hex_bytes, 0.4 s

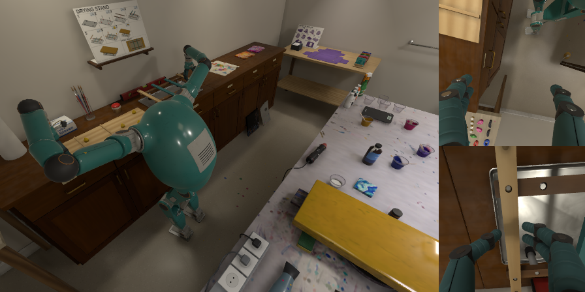R -246 779 1714, -3 100 0, -64 -1 -77, 34, tips 0 -26 146, 12 25 146, -12 25 147. L -707 664 681, -1 100 1, 88 1 -48, 126, tips 0 75 145, 12 -74 146, -12 -74 147. Base. Camera 1007, 0 67 74, 100 0 0

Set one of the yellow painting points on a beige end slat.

7FE9CE5C9800800800BAE800800800800800800800800800800800800800800800000800800800800800800800800800800800800
